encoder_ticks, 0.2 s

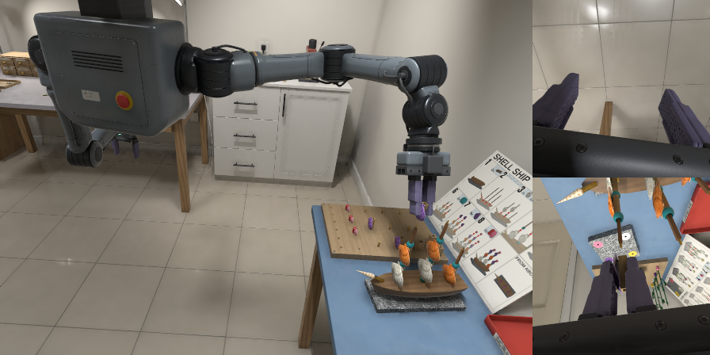R joints 97 55 78 91 69 11 -78, -128 -779 1038, -45 -15 -88, 32 -95 0, 16. L joints 0 2 15 99 10 -99 -25, 415 370 710, 0 0 -100, 0 100 0, 94. Torso joints 387. Base. Camera -758 -571 1430, 84 18 -51, 25 -97 6
3150,2672,2932,3081,2833,2171,1161,16,2048,2067,2219,3173,2160,917,1767,94,387,0,0,2048

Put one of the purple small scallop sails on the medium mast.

3144,2672,2948,3081,2822,2168,1163,0,2048,2067,2219,3173,2160,917,1767,94,387,0,0,2048
